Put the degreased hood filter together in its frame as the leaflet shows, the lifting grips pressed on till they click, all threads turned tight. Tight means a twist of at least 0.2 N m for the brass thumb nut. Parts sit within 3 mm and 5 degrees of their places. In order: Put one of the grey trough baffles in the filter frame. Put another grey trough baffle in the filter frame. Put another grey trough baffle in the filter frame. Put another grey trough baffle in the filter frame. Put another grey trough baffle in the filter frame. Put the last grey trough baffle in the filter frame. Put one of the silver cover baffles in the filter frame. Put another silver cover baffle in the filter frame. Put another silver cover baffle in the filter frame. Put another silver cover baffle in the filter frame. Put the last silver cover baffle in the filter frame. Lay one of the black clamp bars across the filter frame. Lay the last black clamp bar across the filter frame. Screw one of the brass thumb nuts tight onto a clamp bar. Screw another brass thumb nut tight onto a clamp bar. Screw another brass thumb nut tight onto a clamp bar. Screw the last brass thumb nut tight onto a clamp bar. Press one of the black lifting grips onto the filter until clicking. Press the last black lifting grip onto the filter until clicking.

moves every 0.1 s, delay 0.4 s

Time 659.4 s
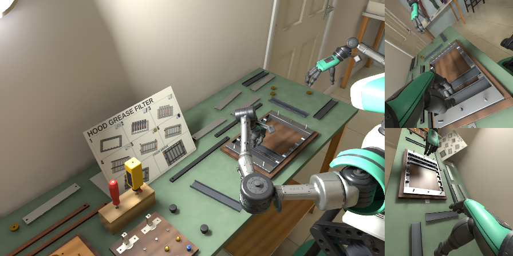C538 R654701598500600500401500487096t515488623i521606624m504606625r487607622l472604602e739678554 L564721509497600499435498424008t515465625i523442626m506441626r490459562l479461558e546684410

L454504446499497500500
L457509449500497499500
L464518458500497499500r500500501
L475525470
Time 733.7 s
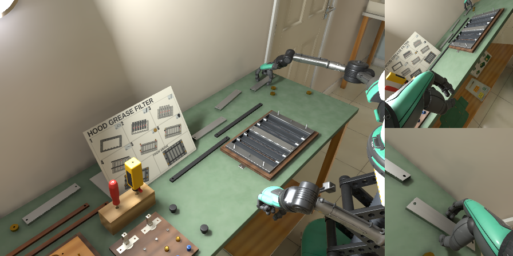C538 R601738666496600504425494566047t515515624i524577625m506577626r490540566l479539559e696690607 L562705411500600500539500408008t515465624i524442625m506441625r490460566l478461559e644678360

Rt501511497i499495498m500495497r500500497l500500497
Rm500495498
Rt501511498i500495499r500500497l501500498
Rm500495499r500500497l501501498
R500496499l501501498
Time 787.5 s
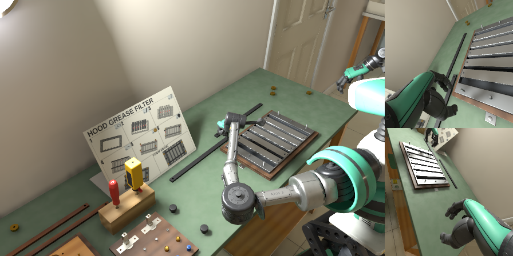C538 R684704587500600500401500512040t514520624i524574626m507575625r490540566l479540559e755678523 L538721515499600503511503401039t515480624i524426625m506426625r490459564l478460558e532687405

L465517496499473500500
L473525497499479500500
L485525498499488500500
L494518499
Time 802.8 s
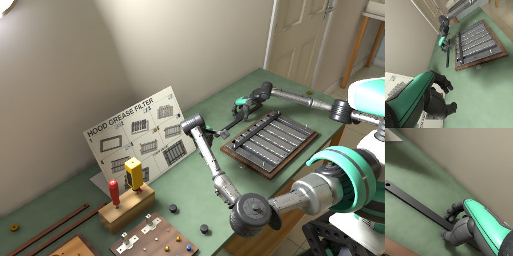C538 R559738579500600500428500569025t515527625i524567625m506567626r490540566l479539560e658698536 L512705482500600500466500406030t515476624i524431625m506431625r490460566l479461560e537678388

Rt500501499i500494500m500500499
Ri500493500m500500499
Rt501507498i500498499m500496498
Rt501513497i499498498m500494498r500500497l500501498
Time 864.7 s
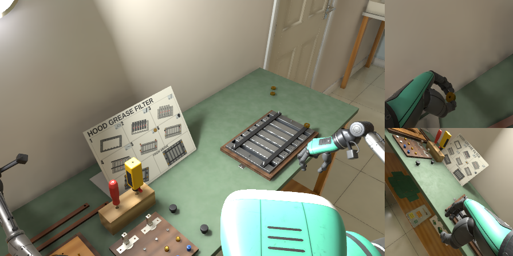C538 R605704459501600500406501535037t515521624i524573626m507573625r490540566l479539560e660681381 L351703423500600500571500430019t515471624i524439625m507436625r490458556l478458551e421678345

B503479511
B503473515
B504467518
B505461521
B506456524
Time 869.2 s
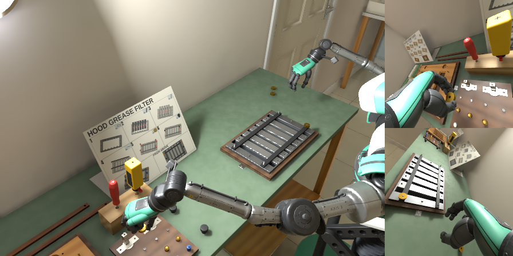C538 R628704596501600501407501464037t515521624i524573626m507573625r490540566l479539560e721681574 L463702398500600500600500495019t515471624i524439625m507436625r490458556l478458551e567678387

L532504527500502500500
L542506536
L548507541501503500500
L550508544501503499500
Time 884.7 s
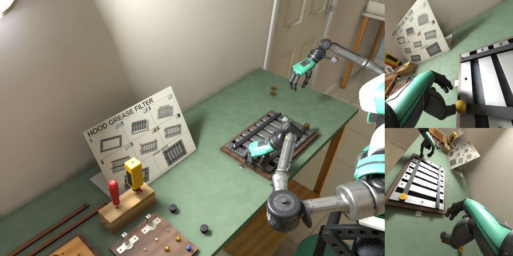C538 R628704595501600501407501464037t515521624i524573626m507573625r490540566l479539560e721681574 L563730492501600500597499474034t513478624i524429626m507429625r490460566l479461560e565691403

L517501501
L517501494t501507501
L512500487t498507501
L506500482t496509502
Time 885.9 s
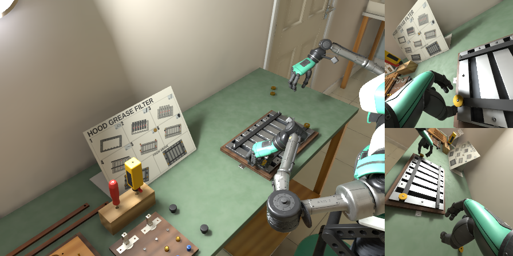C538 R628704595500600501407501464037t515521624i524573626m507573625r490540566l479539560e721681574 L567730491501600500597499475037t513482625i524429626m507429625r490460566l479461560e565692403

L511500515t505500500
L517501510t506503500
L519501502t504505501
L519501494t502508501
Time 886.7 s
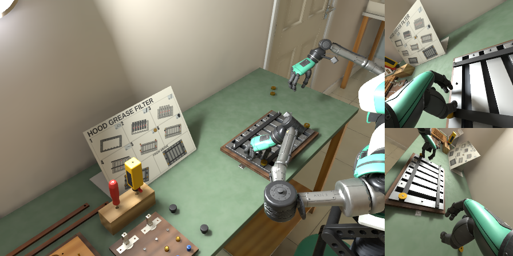C538 R628704596501600501407501464037t515521624i524573626m507573625r490540566l479539560e721681574 L568730499501600500597500474030t519474624i524429626m507429625r490460566l479461560e565691411

L484500490t496497500
L482500498t497496500
L484499506t499495500e499495501
L488499513
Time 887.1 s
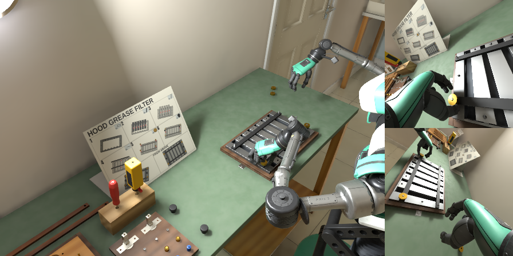C538 R628704596500600501407501464037t515521624i524573626m507573625r490540566l479539560e721681574 L570730492500600500597500475038t517482625i524429626m507429625r490460566l479461560e565692406

L495499517t501496499
L503500518
L511500515t503500500
L516501510t504503501
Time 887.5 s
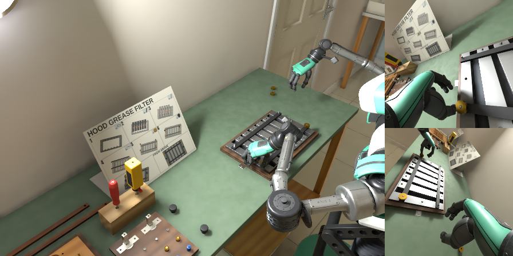C538 R628704596501600501407501464037t515521624i524573626m507573625r490540566l479539560e721681574 L563730492501600500597499475035t513479625i524429626m507429625r490460566l479461560e565691402

L519501501t503505501
L519501494t503508501
L514500486t499509501
L509501482t497510501
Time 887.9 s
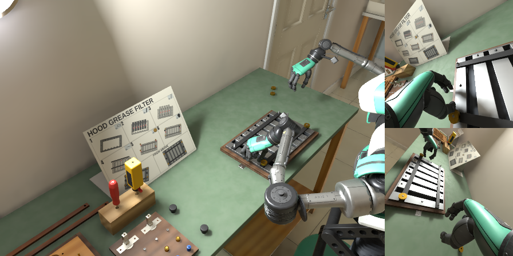C538 R628704596501600501407501464037t515521624i524573626m507573625r490540566l479539560e721681574 L564730499501600500597499475027t513471623i524429626m507429625r490460566l479461560e564691409

L507500486t495506501
L507500492t494502500
L506500497t497499500
Lt499496500
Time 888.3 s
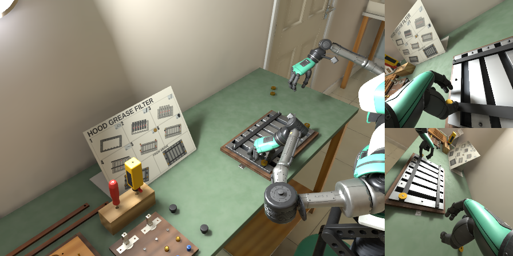C538 R628704596501600501407501464037t515521624i524573626m507573625r490540566l479539560e721681574 L571730496500600500597500474033t521477624i524429626m507429625r490460566l479461560e565692410

Lt500496500
hold
hold
L491499495
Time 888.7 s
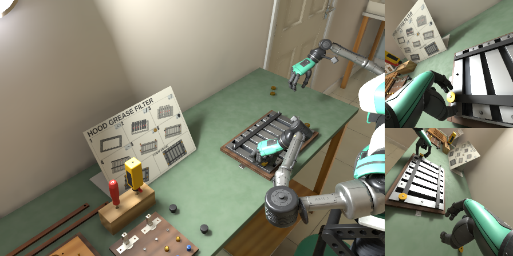C538 R628704596501600501407501464037t515521624i524573626m507573625r490540566l479539560e721681574 L573730493500600500597500475037t514481625i524429626m507429625r490460566l479461560e565692407

L483498491500500501500e500494484
L479498492
L480498498
L483500506t502496499
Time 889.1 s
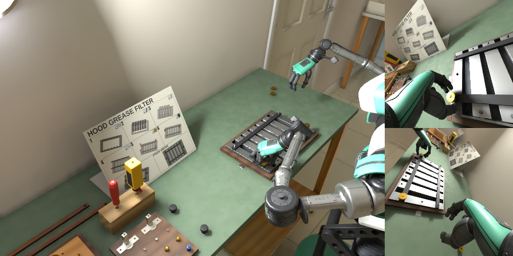C538 R628704596501600501407501464037t515521624i524573626m507573625r490540566l479539560e721681574 L573730493501600500597499474033t515478625i524429626m507429625r490460566l479461560e565692407

L487500513
L495500517
L503500518t503499500
L511500514t503501501
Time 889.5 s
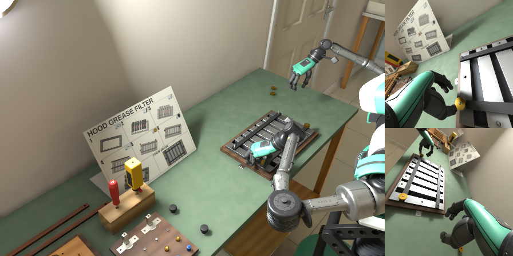C538 R628704595500600501407501464037t515521624i524573626m507573625r490540566l479539560e721681574 L565730491500600500597500474035t513479625i524429626m507429625r490460566l479461560e565691402

L516500509
L518500501t501504501
L518501494t499505501
L513500487t498506501e500498492
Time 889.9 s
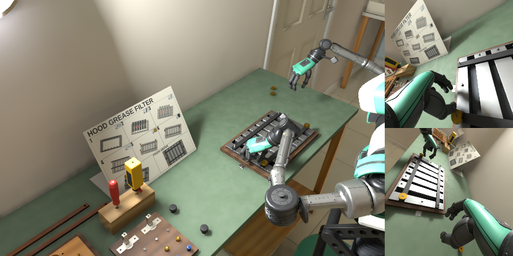C538 R628704596501600501407501464037t515521624i524573626m507573625r490540566l479539560e721681574 L563730497500600500597500474030t515474624i524429626m507429625r490460566l479461560e565691407

L507500482t496508501
L497499481t495505500
L490500483t493502499
L484500490t494498499
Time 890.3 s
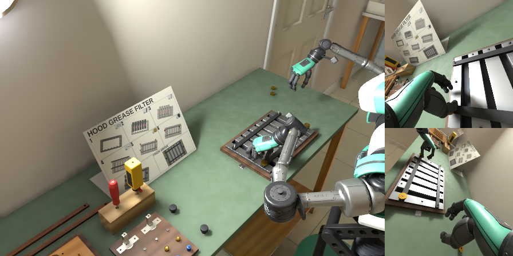C538 R628704596501600501407501464037t515521624i524573626m507573625r490540566l479539560e721681574 L570730498500600500597500474031t519475624i524429626m507429625r490460566l479461560e565692411

L482500497t497496499
L483500506t499496500
L488500512t501496500
L495499516t502497500
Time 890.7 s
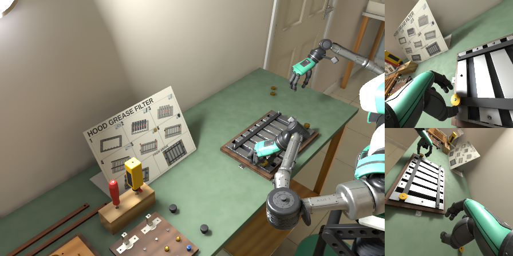C538 R628704596500600501407501464037t515521624i524573626m507573625r490540566l479539560e721681574 L569730491500600500597500475039t514483625i524429626m507429625r490460566l479461560e565691404

L502499518t504498500
L510500515t505500501
L516500510
L519500502t503504501e499499508
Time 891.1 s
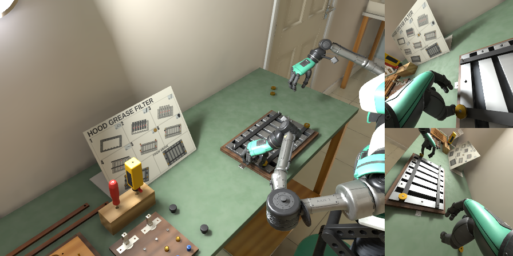C538 R628704596501600501407501464037t515521624i524573626m507573625r490540566l479539560e721681574 L563730494500600500597500475033t511477624i524429626m507429625r490460566l479461560e565691404

L519501494t502508501e499498501
L513500486
L507500482t497507501
L498500481t495505500
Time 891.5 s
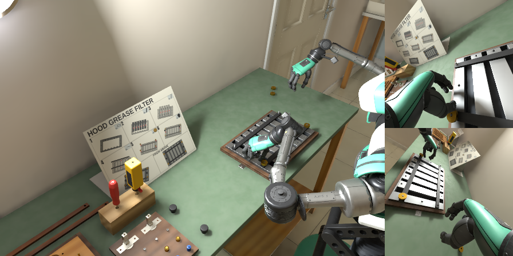C538 R628704596501600501407501464037t515521624i524573626m507573625r490540566l479539560e721681574 L566730499500600500597500474028t516472624i524429626m507429625r490460566l479461560e565692410

L490500483t494501500
L484499490t495498499
L482500498t497496499
L483500506t499496499
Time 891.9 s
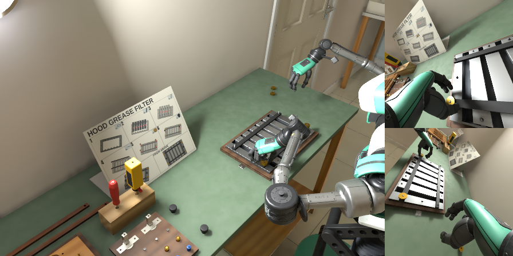C538 R628704596500600501407501464037t515521624i524573626m507573625r490540566l479539560e721681574 L571730494500600500597500474037t519481625i524429626m507429625r490460566l479461560e565691409

L488500513t501496500
L495499517t501497500
L502499518t504498500
L510500515t504500500
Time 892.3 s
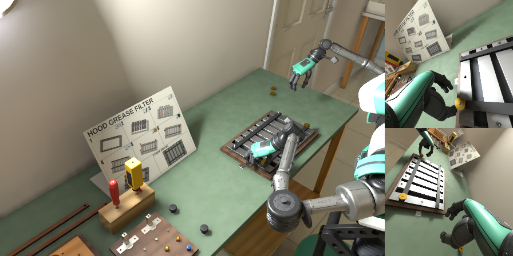C538 R628704596501600501407501464037t515521624i524573626m507573625r490540566l479539560e721681574 L565730491500600500597500475036t513481624i524429626m507429625r490460566l479461560e565691402

L516500510t505502501
L519500501e500499507
L519501494t502506501
L513500486t499506501
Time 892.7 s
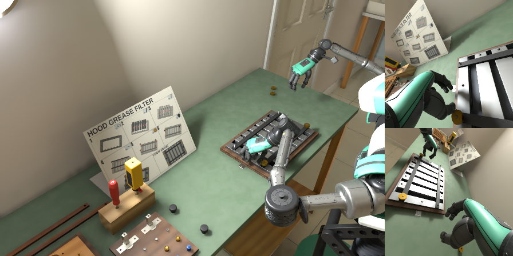C538 R628704596501600501407501464037t515521624i524573626m507573625r490540566l479539560e721681574 L563730497500600500597500474031t513475624i524429626m507429625r490460566l479461560e565691407

L509501482t496508501
L507500486t495505501
L507500491t493502500
L505499497t496499500
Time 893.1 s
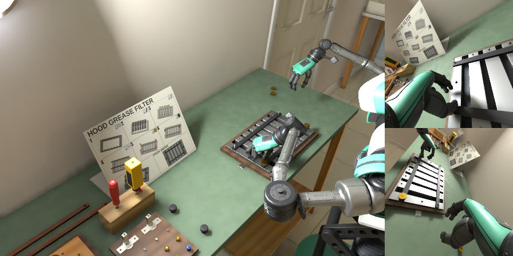C538 R628704596501600501407501464037t515521624i524573626m507573625r490540566l479539560e721681574 L570730498500600500597500474030t519475624i524429626m507429625r490460566l479461560e565691411

Lt499497500
Lt501497500
L500500500
hold
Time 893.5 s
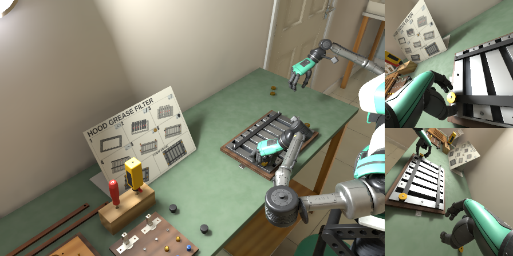C538 R628704596501600501407501464037t515521624i524573626m507573625r490540566l479539560e721681574 L573730493500600500597501475037t514481625i524429626m507429625r490460566l479461560e565692407

Lt501493500i500506500m500505500
hold
Lt500493500i500506500m500506500
Lt500499499i500506500m500506500
Li500506500m500506500
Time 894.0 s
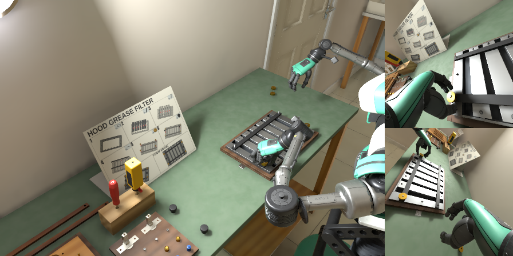C538 R628704596501600501407501464037t515521624i524573626m507573625r490540566l479539560e721681574 L573730493500600500597500475033t515477625i524429626m507430625r490460566l479461560e565692407

Li499501499m500506499
Lt501491498i499504498m499502498
Lt502479494i498508497m499506496r500500497l500500498
Lt503472491i498512496m499510495l501500497
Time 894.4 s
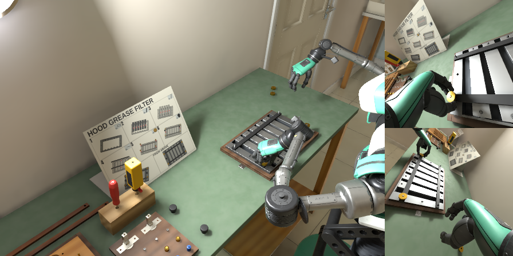C538 R628704596501600501407501464037t515521624i524573626m507573625r490540566l479539560e721681574 L573730493500600500597500475021t515473625i524437626m507437626r490460566l479461560e565692407

Lr500500497
L500499500t503476492i498513496r500500497l501499497
Lr500500497
L501499500500507499500r500500497l500500498
L501500500500520499500r500500497l500500498
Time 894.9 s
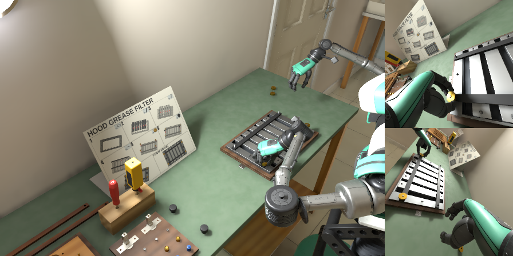C538 R628704596501600501407501464037t515521624i524573626m507573625r490540566l479539560e721681574 L573730493500600500597500474018t514471624i524438625m506439625r490460564l479461558e565692407

L500500500500531500500
L500499499500536501500r500499498l500499498e504493465
L500499499500536500500
L500500500500536500500t501474491i498515495r500499498l500499498
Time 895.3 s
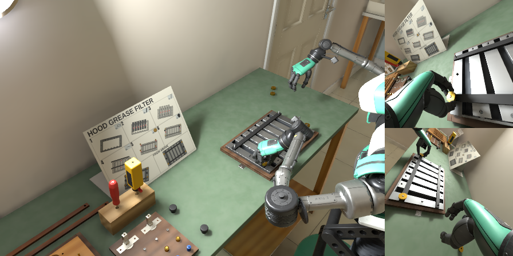C538 R628704596501600501407501464037t515521624i524573626m507573625r490540566l479539560e721681574 L573730493500600500596500472017t514471624i524438625m506439625r490460561l479460555e565692407

L500500500500536500500t500472489i497517494m500510495r500499499
L500499499500536500500r500499499l500499499
L500499499500532500500r499499499
L500500500501525500500r499499499e503496490
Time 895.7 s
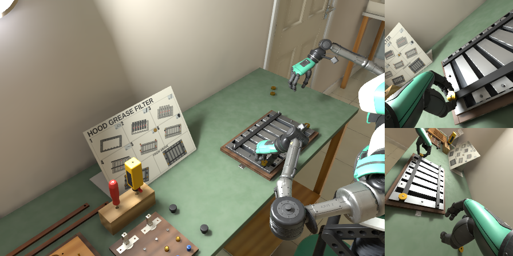C538 R628704596501600501407501464037t515521624i524573626m507573625r490540566l479539560e721681574 L573730493500600499573500432017t517470624i524437626m506440625r490460558l479460552e566690394

L500500500501519499500
L500499499500514499500
L500499500500509500500t499473490m499510496r500499500
hold
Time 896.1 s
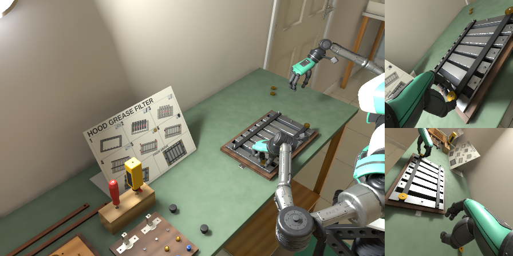C538 R628704596501600501407501464037t515521624i524573626m507573625r490540566l479539560e721681574 L573730493500600499533500406017t517470624i523437626m506440624r490458556l478459551e569689386

hold
Lt498473490m500508496
hold
L500500499499503500500t497472489i498519493m500509496
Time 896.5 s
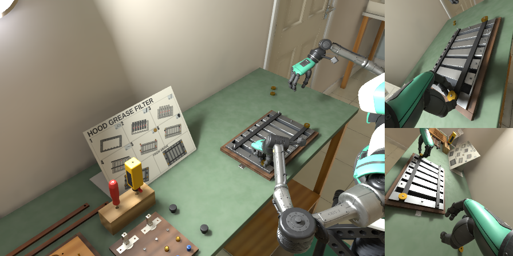C538 R628704596501600501407501464037t515521624i524573626m507573625r490540566l479539560e721681574 L573730493500600500513500401017t517470624i523436626m506441624r490458556l478458551e569688384

L500500499499513500500t497471488m500510495
L500500500499524500500
L500500500500530500500
L500500500500531500500
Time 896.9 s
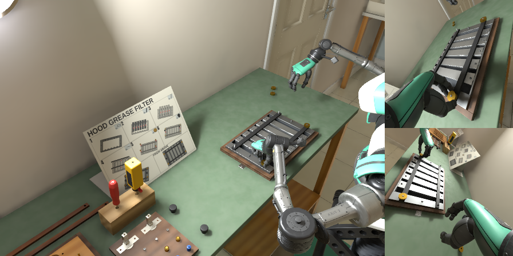C538 R628704596501600501407501464037t515521624i524573626m507573625r490540566l479539560e721681574 L573730493500600500512500401016t517470624i523436626m505441625r490457556l478458551e569688384

L501500500500527500500
L501500500500522500500
L501500499500516500500
L501500499500512500500
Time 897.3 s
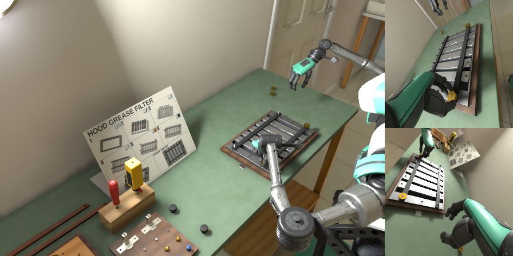C538 R628704596501600501407501464037t515521624i524573626m507573625r490540566l479539560e721681574 L573730493500600500486500401016t515470624i523436626m505441625r490457556l478458551e569689386

L501500499499507500500
hold
hold
L501500499500510501500t497472488i498521492
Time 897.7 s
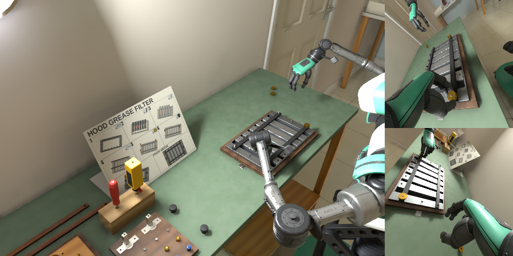C538 R628704596501600501407501464037t515521624i524573626m507573625r490540566l479539560e721681574 L573730494500600500456501410016t515470624i523435626m505441625r490457556l478458551e567691390

L501501499500517501500e497499512
L501500500500518500500
L501500500500513500500i495518493
L501500500500507500500
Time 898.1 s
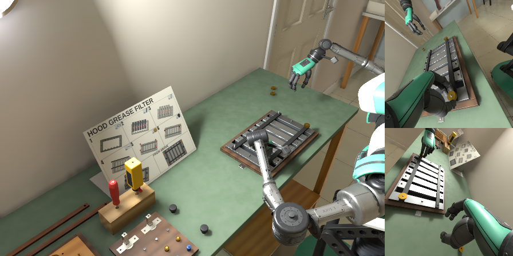C538 R628704596501600501407501464037t515521624i524573626m507573625r490540566l479539560e721681574 L573730493501600500451500413016t516470624i523435626m505441625r490457556l478458551e567691391

hold
hold
L500500500499505500500
L500500500499510500500t496472489i496519493
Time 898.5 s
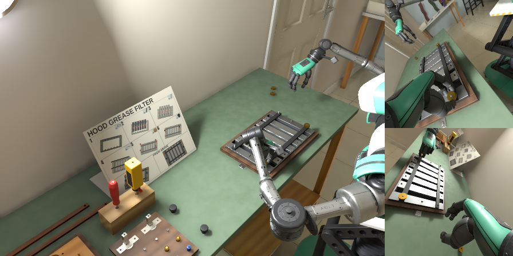C538 R628704596501600501407501464037t515521624i524573626m507573625r490540566l479539560e721681574 L573730493500600500434500425015t516469624i526437625m505441624r490457556l478458551e566691395

L501500500500514501500
L501500500500516501500
L501500500500516500500
L501500500500513500500
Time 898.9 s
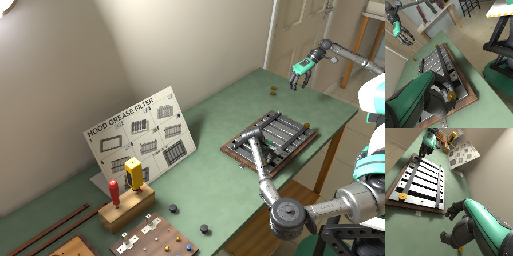C538 R628704596501600501407501464037t515521624i524573626m507573625r490540566l479539560e721681574 L573730493500600500431500427016t516469624i525437626m505441624r490457556l478458551e566692396

Lt494472489m501509496
L501500499500503500500
hold
hold
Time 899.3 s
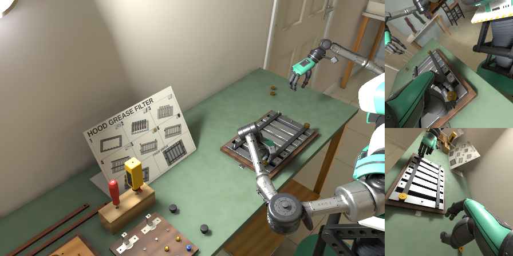C538 R628704596501600501407501464037t515521624i524573626m507573625r490540566l479539560e721681574 L573730494500600500418500442016t516469624i524437626m505441624r490457556l478458551e565692401

Lt496479492i497515495m501507497
Lt498492498i499505499m500502499
Lt500501500i500499500m500499500
Li500499500m500499500
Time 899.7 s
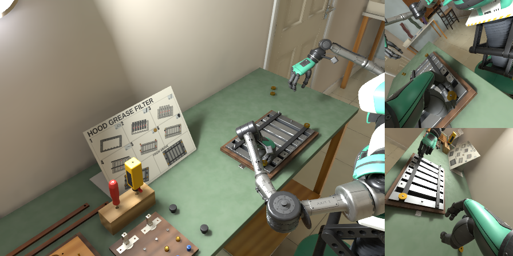C538 R628704596501600501407501464037t515521624i524573626m507573625r490540566l479539560e721681574 L573730494500600500415500447016t516470624i524437626m505441625r490457556l478458551e565693402

Lt499502500i500498500m500498500
Lt499502500i500498500m500498500
Lt499505500i500494500m500493500r500501501l500501501
Lt499505500i499493500m501490500r500501504
Lt499503500i499494499m502491500l501502505
Li500499499m502497500r500501507l501501504
Li500501500
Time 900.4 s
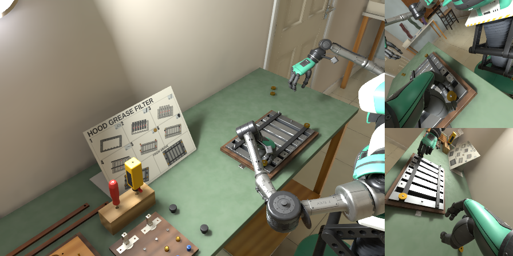C538 R628704596501600501407501464037t515521624i524573626m507573625r490540566l479539560e721681574 L573730494500600500415500448022t517473625i524434626m504438625r490457556l478458551e565693403

Li500502500r500501504l500500502
hold
Li500501500r500500501l500500502
L500500500r500500501
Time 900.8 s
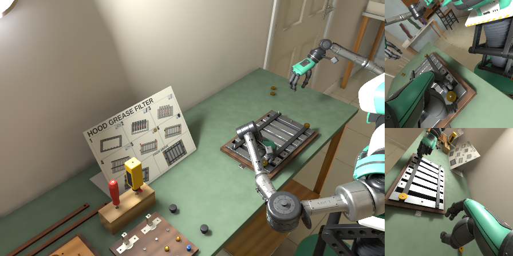C538 R628704596501600501407501464037t515521624i524573626m507573625r490540566l479539560e721681574 L573730493500600500415500448034t516477625i524428625m506428625r490459561l478460555e565693402

Ll500500502
Rt500499500m500501500 L500499500t500502500i500497500m500498500
L500498500l501500501
L500494500i500498500
L500489500
R499501503500501500500 L496481494500497500500
R496503508500502500500 L489475483500492500500e501487481
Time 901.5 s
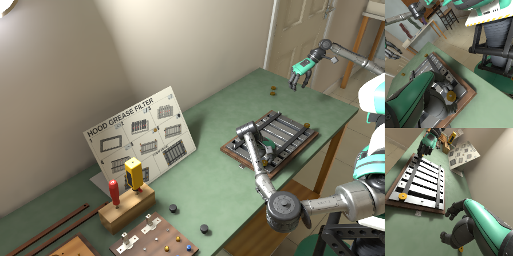C538 R628704596501600501407501464038t515521624i524573626m507573625r490540566l479539560e721681574 L573730493500600500415500448034t515478625i524429625m507429625r490460566l478461559e565693402

R492508519500505500500 L480474469500485500500e505486463
R486512531500508500500 L472479456500480500500e510487451
R481518544500511500500 L467485449500476500500
R477522553500513500500 L465487447499475500500
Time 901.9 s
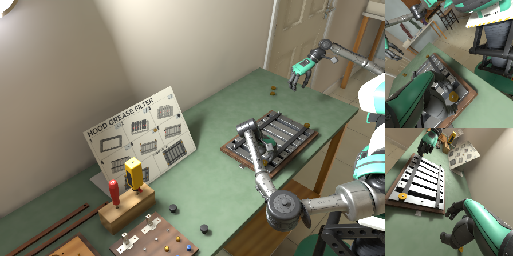C538 R628704596501600501407501464038t515520624i524573626m507574625r490540566l479539560e721681574 L573726493500600500415500447037t515479625i524427625m507427625r490460566l479460559e565691402

R475525558501514500500 L465488447499475500500
R475527559501514500500 L465487447499475500500
R478530551501512500500 L465487447500475500500
R484536538502510500500 L465487447500475500500
